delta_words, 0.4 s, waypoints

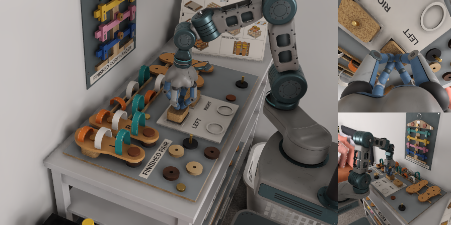R 83 800 1149, 0 100 0, -40 0 -92, 5, tips 0 -13 156, 12 0 155, 0 11 155, -11 0 154. Base. Camera 876, 4 59 81, 100 -6 0

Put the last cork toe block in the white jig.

R right 3 down 4 tipnear 1 tipleft 4 close 5t500507497i490500495m502490494r509500495 B500500500
